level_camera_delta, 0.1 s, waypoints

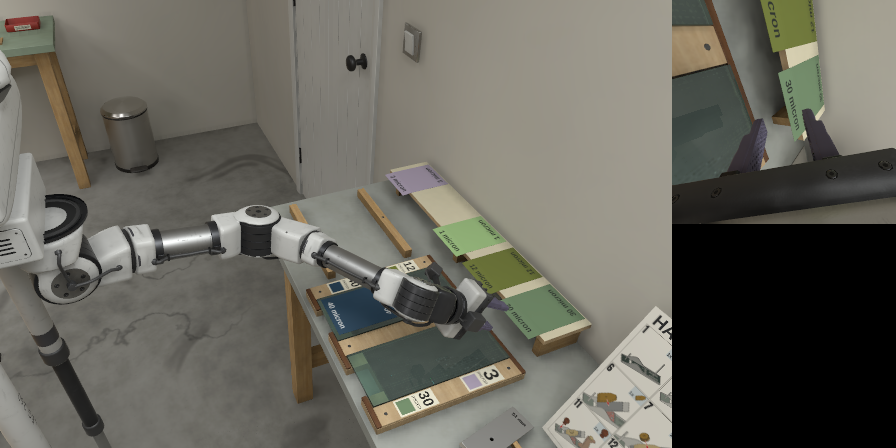R 318 814 746, 78 54 32, 50 -84 21, 42. Base. Camera 1732, 0 62 79, 100 -1 0

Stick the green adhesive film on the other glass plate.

R524510503500500499500 B500501500
